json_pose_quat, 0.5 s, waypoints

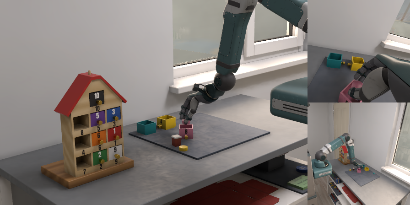R 627 78 80, 26 37 -89, 91 -39 10, 23, tips 16 29 124, 21 65 124, 4 68 125. Base. Camera -755 1270 638, 77 -58 -26, -61 -79 -3
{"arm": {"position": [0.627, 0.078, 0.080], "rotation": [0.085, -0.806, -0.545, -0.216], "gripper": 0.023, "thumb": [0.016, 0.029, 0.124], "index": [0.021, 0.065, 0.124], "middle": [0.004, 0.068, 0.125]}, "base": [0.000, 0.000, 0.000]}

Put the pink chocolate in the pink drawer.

{"arm": {"position": [0.627, 0.077, 0.069], "gripper": 0.008, "thumb": [0.015, 0.031, 0.124], "index": [0.021, 0.065, 0.125], "middle": [0.004, 0.066, 0.125]}}
